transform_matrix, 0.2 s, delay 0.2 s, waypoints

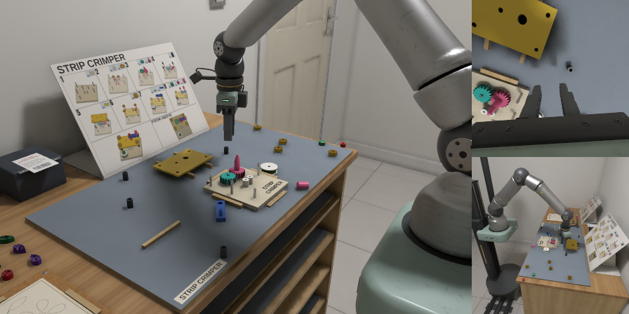R 600 -134 88, -1 0 -100, 45 -89 0, 29. Base. Camera 23 670 486, 51 -74 -43, -82 -57 1
matrix: 0.891 0.454 -0.005 0.600 0.454 -0.891 0.002 -0.134 -0.004 -0.004 -1.000 0.088; gripper: 0.029
base: 0.000 0.000 0.000

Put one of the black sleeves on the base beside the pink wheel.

matrix: 0.719 0.695 -0.002 0.631 0.695 -0.719 -0.001 -0.163 -0.002 -0.001 -1.000 0.056
